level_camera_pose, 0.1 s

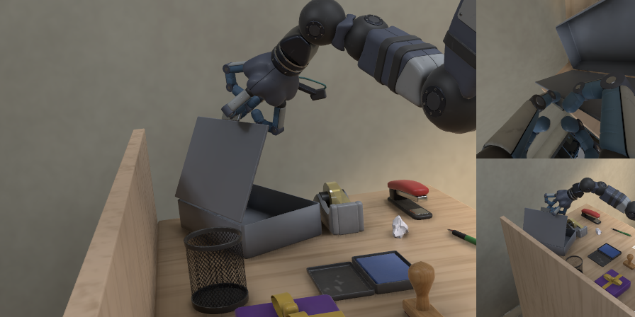R -11 137 1077, -56 58 59, -64 14 -75, 6, tips 0 1 146, 23 0 108, 0 23 108, -23 0 108. Camera 366, -2 20 98, 99 10 0
R497534519444558559436514425006t500500500i500500500m500500500r500500500

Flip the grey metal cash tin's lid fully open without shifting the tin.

R488530513439556556442517420005t500501500
